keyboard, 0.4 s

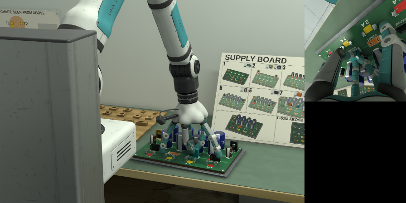R 116 564 1347, 11 99 1, 42 -5 90, 8, tips 0 -11 145, 90 -29 145, 6 10 145, -7 10 145, -89 -29 145. Base. Camera 607, 0 30 96, 100 1 0

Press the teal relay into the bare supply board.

> a1 f16 s1 z21 middle -5 2 -1 ring 6 4 1
